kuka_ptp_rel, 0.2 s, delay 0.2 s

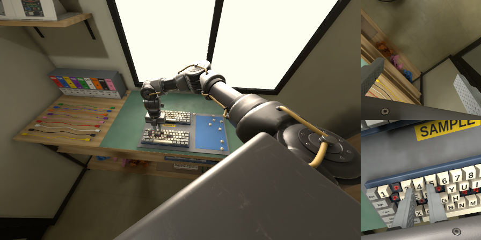R joints 84 16 -108 72 -69 9 5, 562 -157 835, -12 9 -99, -62 -78 0, 19. L joints -19 136 23 110 -69 39 134, 432 450 1195, 0 0 -100, 0 100 0, 110. Torso joints 765. Head -33 50. Camera 115 -41 1457, 54 -35 -77, -54 -84 0

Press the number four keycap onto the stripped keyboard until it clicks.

R: PTP_REL {A1 0.12, A2 -0.12, A3 -0.04, A4 -0.09, A5 -0.09, A6 0.14, A7 -0.21}
R: GRIP(0.0)
